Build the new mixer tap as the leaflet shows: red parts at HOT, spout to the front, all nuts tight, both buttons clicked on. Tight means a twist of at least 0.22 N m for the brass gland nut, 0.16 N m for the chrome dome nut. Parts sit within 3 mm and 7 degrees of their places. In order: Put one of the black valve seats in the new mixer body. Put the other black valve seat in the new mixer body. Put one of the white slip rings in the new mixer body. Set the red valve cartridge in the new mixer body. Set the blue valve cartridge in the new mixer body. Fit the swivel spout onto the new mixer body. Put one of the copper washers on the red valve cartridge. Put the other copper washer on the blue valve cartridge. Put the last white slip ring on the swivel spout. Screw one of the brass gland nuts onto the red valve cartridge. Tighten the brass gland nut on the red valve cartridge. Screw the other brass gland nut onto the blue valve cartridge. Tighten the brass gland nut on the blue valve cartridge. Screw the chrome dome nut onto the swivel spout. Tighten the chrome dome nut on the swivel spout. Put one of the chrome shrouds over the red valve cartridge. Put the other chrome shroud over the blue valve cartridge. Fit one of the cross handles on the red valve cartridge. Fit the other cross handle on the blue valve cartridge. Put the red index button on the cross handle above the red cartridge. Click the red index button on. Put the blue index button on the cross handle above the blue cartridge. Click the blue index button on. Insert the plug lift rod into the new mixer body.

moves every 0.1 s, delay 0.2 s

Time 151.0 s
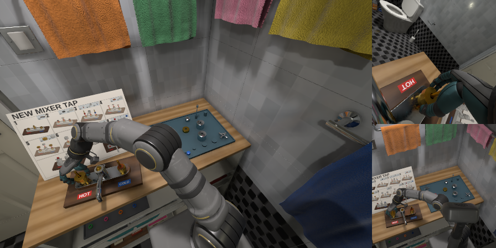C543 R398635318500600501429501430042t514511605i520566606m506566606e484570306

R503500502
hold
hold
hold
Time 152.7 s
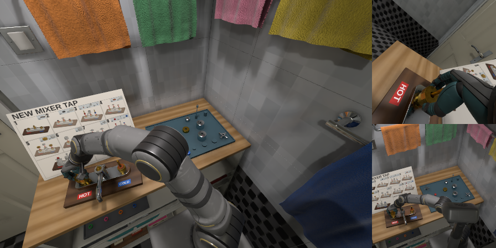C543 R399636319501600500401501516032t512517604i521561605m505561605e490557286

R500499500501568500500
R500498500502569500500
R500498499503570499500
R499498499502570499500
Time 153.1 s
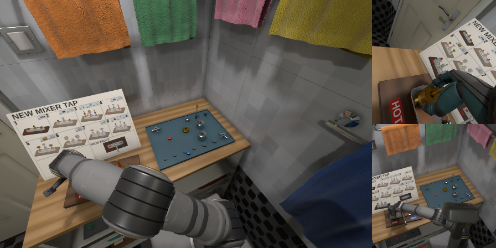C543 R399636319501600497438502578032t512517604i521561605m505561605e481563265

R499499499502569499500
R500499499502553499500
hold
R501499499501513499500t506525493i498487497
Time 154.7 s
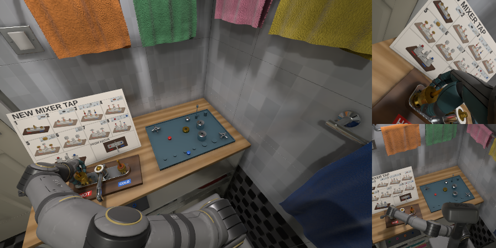C543 R399636319501600499456501590039t513513605i521565606m505564605e481564264

R500496501500432502500
R500494502500432502500e519498569
R499494502500429502500m500498500
R498495501499426502500m500498499
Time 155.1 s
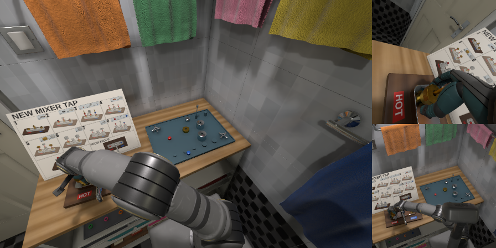C543 R400637318503600499409503542043t512511605i521566606m505567606e489557281

R498496501498425502500
R499497502497425502500
R500498502497426501500t500501500m500501500
R502499503498439501500
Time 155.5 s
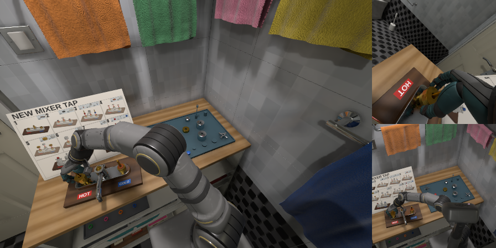C543 R399636318501600502411502455042t512511605i521566606m505565605e487566303

R503500502499461500500
Rt501502500
R502500501
Rt500501500i499499500
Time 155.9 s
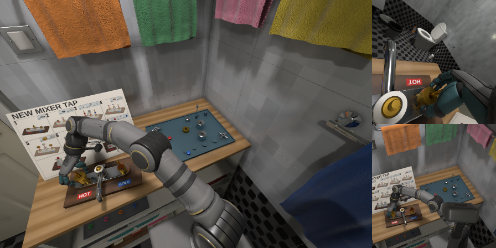C543 R399635318500600501454501411042t512512605i521566606m505566605e478581309

hold
hold
R501499501500502500500t500503500i500497500m500498501
R501499501500505500500t500505500i500494500m500496501
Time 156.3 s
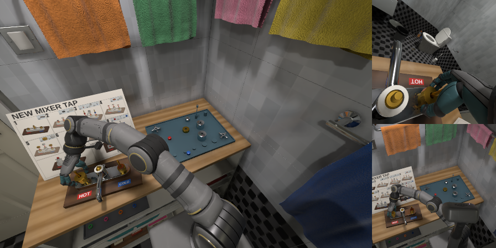C543 R399635318500600501457501410040t513513605i520566606m505566605e478582310

R501499501500516500500t500505500m500495500
R501499500500530500500t500500499m500494500
R501499500500546500500t501505499i500496499m500497499
R502500500500558500500t502515497i499492498m500494498
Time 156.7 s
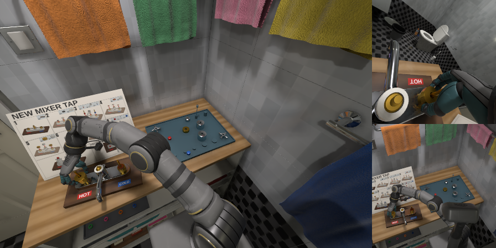C543 R399636318501600500445501417035t512514605i520562606m505562606e481577309

R502500501500566500500t503524494i499490497m500491496
R502500501500569501500t502519496i499492498m500493498
R502500501500569501500t503520495i498491498m500492497
R502500501500568501500t504523494i498488498m500490497
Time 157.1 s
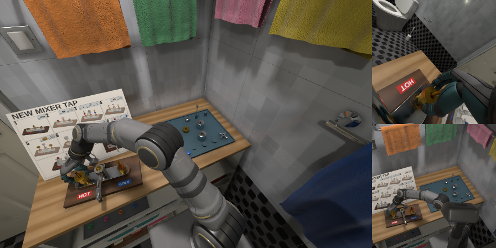C543 R399636318501600500405501469032t511516604i521561605m505561605e490562300

R502500500500566500500t504524494i498487497m500488496
R501500500500564500500t504523494e481502428
R501500500500565500500
R501499500501567500500
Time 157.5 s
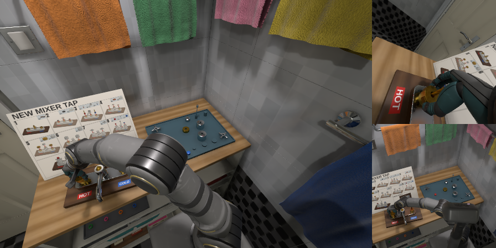C543 R399636319501600499406502534032t512518604i521562605m505562605e491557287

R500498500502569500500
R500498500503570499500
R500498500502570499500
R500498500502569499500
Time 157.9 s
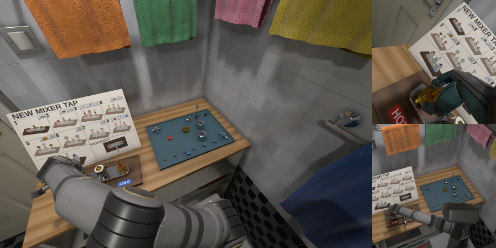C543 R399636319500600498462502592032t514517604i521561605m505561605e479567262

R501499499501554499500
R501499499501533499500
hold
Rt503520495i498489498m500492498
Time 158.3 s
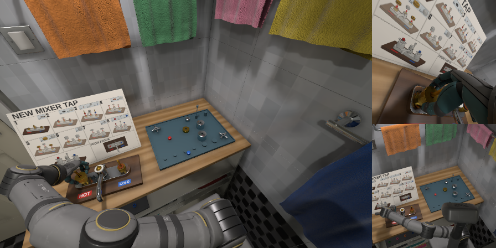C543 R399636319500600499525501597032t513516604i521561605m505561605e468582263

Rt502517496i498490498m500493498
R501499500t502518496m500492498
R501499500500499500500t501511498i498493499m500495499
R501499500500496500500t500503500i500498500m500499500
R501499500500487500500t500499500i500501500m500501500
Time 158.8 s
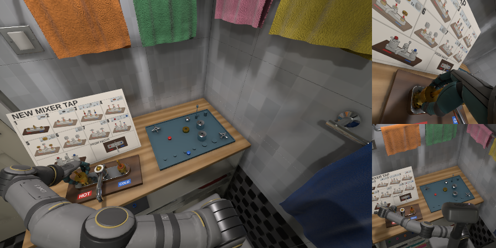C543 R399636319500600500528500596033t513516604i521562606m505562605e467583263

R500499501500467500500t500499500i500501500
R500499501500447500500t500498500i500502500m500502500
R501499501500433500500t500498500i500502500m500502500
R502500500500427500500t499497500i500503500m500503500
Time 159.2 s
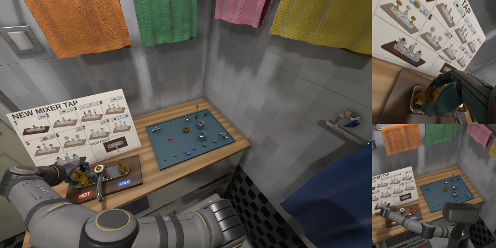C543 R399636319500600499500501600037t514514605i521563606m505564606e472576260

R502501499500426501500m500501500
R501501499500428501500t500499500
R500498500500431502500i499500500
R500496501501434502500t500501500
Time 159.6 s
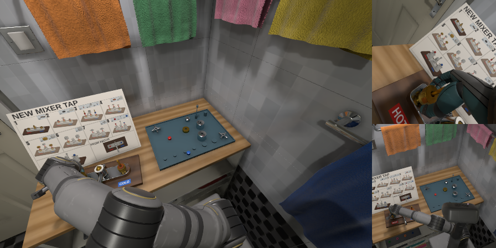C543 R399637319502600499435502576042t513511605i521566606m505566606e482563266

R499495502500434502500
R499494501500431502500e508513563
R499495501499427502500m500499499e496525558
R499495501498425502500
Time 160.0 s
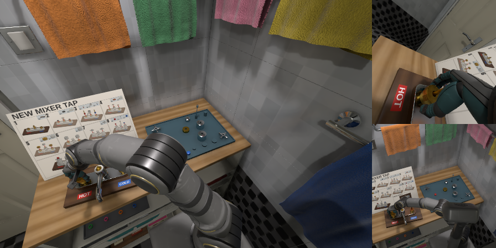C543 R399637318502600501401502513042t513512605i520566606m505566606e490557287

R500497502497425501500
R500498502497426501500
R501499503498441500500
R502500503498463500500
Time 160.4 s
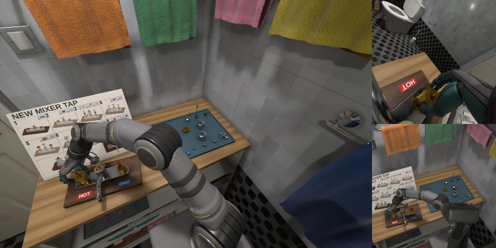C543 R399635318500600501430501429041t513512605i520566606m505565605e484571307

Rt499502499
hold
R502500501t500501500
R502500501500500500500
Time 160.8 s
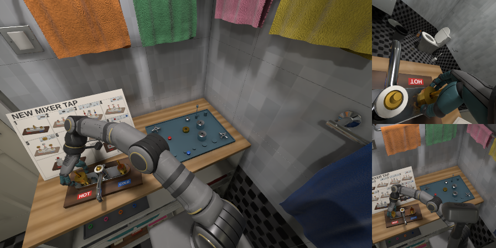C543 R399635318500600500456500410040t513513604i520566606m505565605e478582310

hold
hold
R501499500
Rt500503500i500495499m500497500
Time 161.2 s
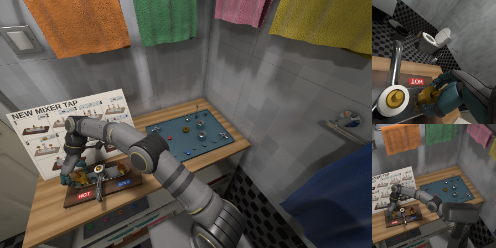C543 R399636319500600500456500410040t513513605i520566606m505565605e478582310

R500499500500501500500t500505500i500494499m500496500
R500499500500505500500i500494500m500496501
R501499500500518500500t500499500i500501500m500496500
R501499501500532500500t500506499i499498500m500498500
R501500501500548500500t501517497i499494499m500495498
R501500501500559500500t502526493i499489497m500491496
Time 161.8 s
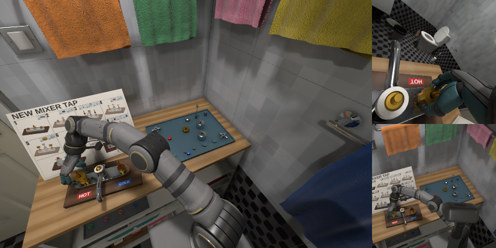C543 R399636318500600500452500412036t513514605i520562606m505562606e479580310

R502500500500566500500t502522495i499491498m500491497
R502500500500569500500t502517496i499493498m499494498
R502500501500569500500t503519496i499492499m499492498
R502500501500567500500t504522494i499490498m499490497
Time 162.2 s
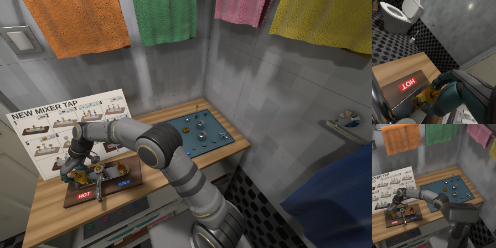C543 R399636318501600500407501462033t511516604i520561605m506562605e490562300

R501500501500565501500t504523494i499488498m500489497
R501501500501564501500m500488496e480503428
R501500500501565500500t503522494i498488497
R500499500501567500500
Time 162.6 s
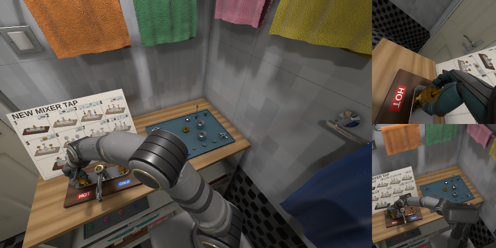C543 R399636319501600499406502535032t513518604i521562605m505563605e489557282

R500498501502569499500
R500498501502570499500
R500498500502570499500
R500499500502569499500
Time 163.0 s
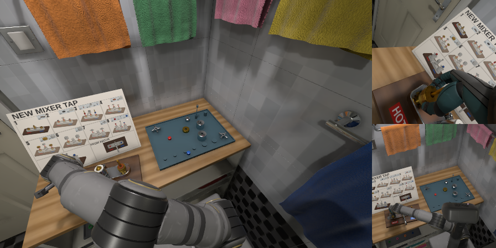C543 R399636319500600497446502584032t513517604i520562605m505562604e482563266

R501499500502552499500
R501499500501531499500
R502499500
Rt502521494i499489498m500490497
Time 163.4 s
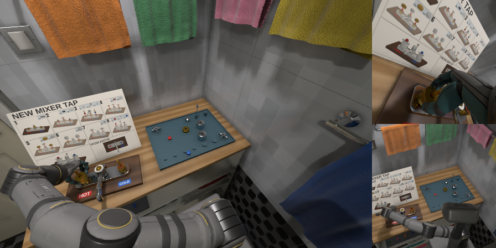C543 R399636319499600499522501598032t513517604i520561605m505562605e468581263

Rt502516496i499492498m500493498
R501499500t501518496i499491499m500492498
R501499500500499500500t501511498i499494499m500495499
R501499500500496500500t500502500i500499500m500499500
R501499500500485500500t500499500i500501500m500501500
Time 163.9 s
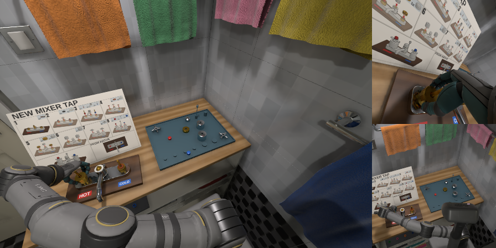C543 R399636319500600500528501596033t513516604i520562605m506562605e468582264

R500499501500465500500t500499500i500501500m500501500
R500499501500445500500t500499500i500502500m500502500
R501499500500432500500t499498500i500502500m500503500
R502501500500427500500i500502500
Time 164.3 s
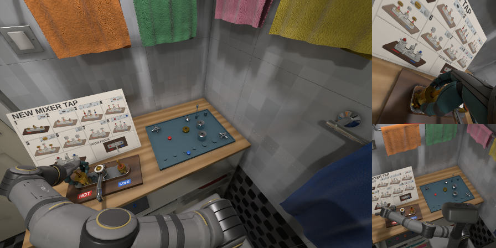C543 R399636319500600499507501600037t514514605i520563605m506564605e470579262

R502501499500427500500i500501500m500500499
R501501500500428501500t500499500m500499500
R500498500501431502500t500499500
R499496501501434502500
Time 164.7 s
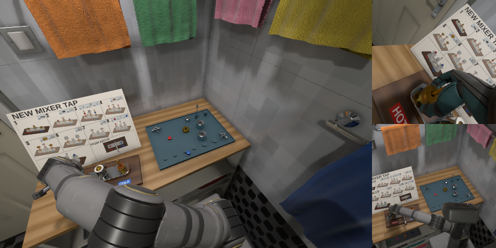C543 R399637319502600499434502575040t513513605i520566605m506566605e482562266

R499494501500434502500e517502566
R499494501499430502500e506514563
R499495501498427502500e495527558
R499496501498425502500
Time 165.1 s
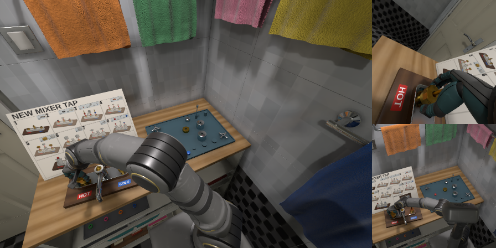C543 R399637318503600501400503501041t513512605i520566605m505566605e491558292

R499497502498425502500
R500498503498427501500t499501500
R502499503498443500500
R503501503498466500500
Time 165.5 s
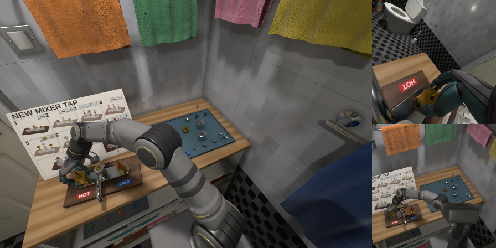C543 R398635318500600502431501427042t514511605i520566605m506565605e484571307

hold
R502500501499496499500
Rm500501500
hold
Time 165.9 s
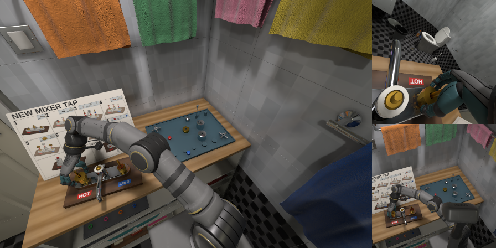C543 R399636318500600500456500410040t513512605i520566605m506565605e479581310

hold
R501500501500501500500t500504500i500496500m500496500
R501499501500504500500t500505500i500495500m500495500
R501499501500516500500t500505500i500495500m500495500
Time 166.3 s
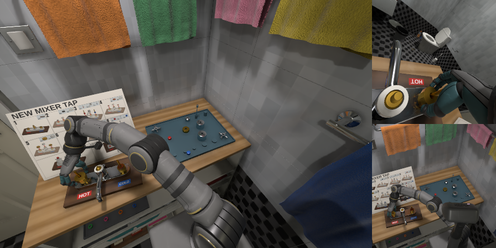C543 R399636318501600500456500410039t513513605i520565605m506565605e478582310

R501499500500530500500t500501500i500499500m500499500
R501499500500547501500t501510498i499495499m500496499
R502500500500559500500t503520495i499491498m499493497
R502500500500566500500t504526492i498488497m499489496
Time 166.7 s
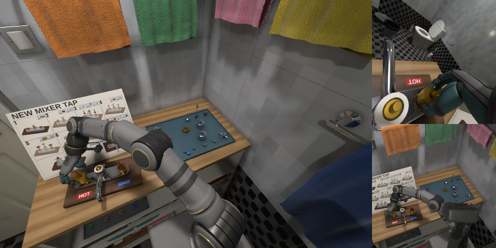C543 R399636318501600500440501420035t511514605i520562606m506562605e481577309

R502500500500569500500t504525493
R502500500500569500500t505525493i498487497m500489497
R502500499500568501500
R502500499500566501500
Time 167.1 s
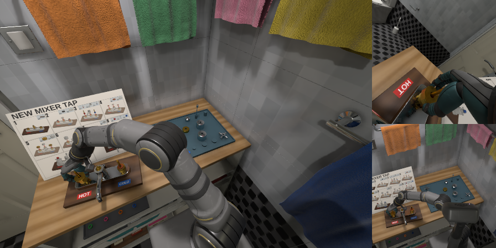C543 R399636319502600500401502488032t511517604i520561605m505561605e491560297

R501500499500564501500e481501428
R501500499500565500500
R500499499501567500500
R500499499502569500500
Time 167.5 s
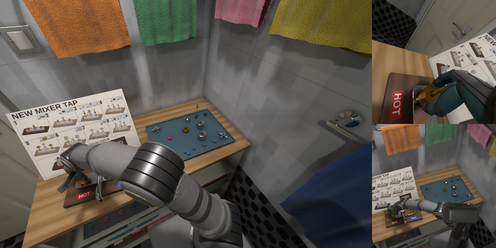C543 R399636319501600498418502557032t512517604i520562605m505561605e487558276

R500498499503570499500
R499498499502570499500
R499499499502569499500
R500499499501554500500
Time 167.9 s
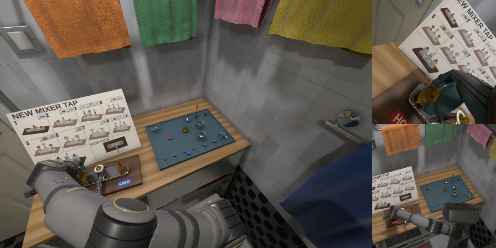C543 R399636319500600499480501598032t512517604i520562605m505561605e476571261

R500500499501533500500
hold
R500499500500505499500
R500499500t504522494i499488497m500490497
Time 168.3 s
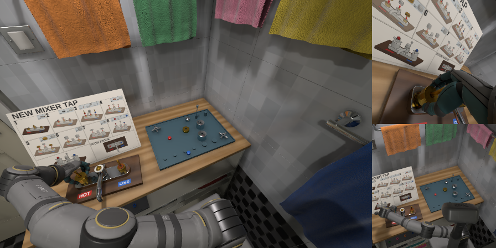C543 R399636319499600500527500596032t511517604i520561605m505561605e468582263

Rt504523494i499487497
Rt504518496i499490498m500492498
R500499500500498500500t503513498i499493499m500494499
R500499500500495500500t501503500i500498500m500499500
R500499500500486500500t500499500i500501500m500501500
